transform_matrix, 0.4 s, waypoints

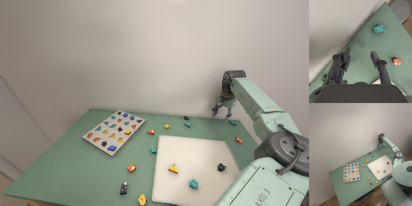R 813 -323 63, 9 -9 -99, -73 -68 0, 58. Base. Camera 245 10 492, 84 10 -54, 11 -99 0
matrix: 0.679 -0.729 0.088 0.813 -0.724 -0.684 -0.090 -0.323 0.126 -0.002 -0.992 0.063; gripper: 0.058
base: 0.000 0.000 0.000

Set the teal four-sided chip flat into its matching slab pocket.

matrix: 0.637 -0.764 0.100 0.815 -0.755 -0.645 -0.119 -0.401 0.155 0.001 -0.988 0.053
